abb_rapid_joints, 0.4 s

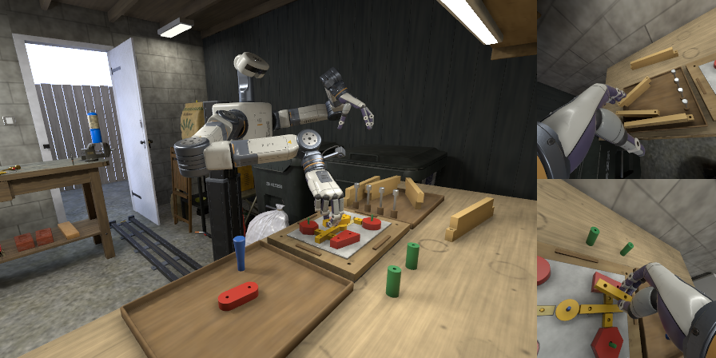R joints 55 70 -56 108 43 -87 79, 544 -437 94, 0 -1 -100, 71 -70 0, 11, tips 15 33 124, 24 58 126, 6 59 125, -10 42 56, -22 42 51. L joints 97 25 -68 107 66 -105 73, 527 46 314, 0 0 -100, -100 0 0, 96, tips 15 12 123, 21 -106 124, 4 -106 125, -13 -107 122, -28 -104 102. Torso joints 688. Base. Camera 695 -1107 384, -43 87 -24, 90 44 -4
T_ROB_R: MoveAbsJ [54.7,69.7,-56.0,108.2,42.7,-86.9,78.7], vmax, fine, tool0;
T_ROB_R: g_MoveTo 10.5;
T_ROB_R: Set_thumb [15.1,32.9,124.3];
T_ROB_R: Set_index [24.4,58.0,125.8];
T_ROB_R: Set_middle [5.5,58.8,124.9];
T_ROB_R: Set_ring [-10.0,42.2,56.0];
T_ROB_R: Set_little [-21.9,41.8,50.9];
T_ROB_L: MoveAbsJ [97.3,25.3,-67.9,106.9,66.2,-104.9,73.2], vmax, fine, tool0;
T_ROB_L: g_MoveTo 96.0;
T_ROB_L: Set_thumb [15.0,12.0,123.1];
T_ROB_L: Set_index [21.1,-105.6,124.2];
T_ROB_L: Set_middle [4.0,-106.2,125.3];
T_ROB_L: Set_ring [-12.6,-106.9,121.5];
T_ROB_L: Set_little [-28.1,-104.4,102.2];
Set_torso [687.9];
Set_base [0.0,0.0,0.0];

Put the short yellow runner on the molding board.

T_ROB_R: MoveAbsJ [57.4,60.7,-56.8,111.5,42.4,-86.3,69.2], vmax, fine, tool0;
T_ROB_R: g_MoveTo 0.0;
T_ROB_R: Set_thumb [17.2,54.4,116.7];
T_ROB_R: Set_index [22.0,46.5,121.7];
T_ROB_R: Set_middle [5.2,49.2,120.3];
T_ROB_R: Set_ring [-10.5,41.7,56.6];
T_ROB_R: Set_little [-21.2,40.9,51.5];
T_ROB_L: MoveAbsJ [97.2,25.4,-67.9,107.0,66.1,-104.8,73.2], vmax, fine, tool0;
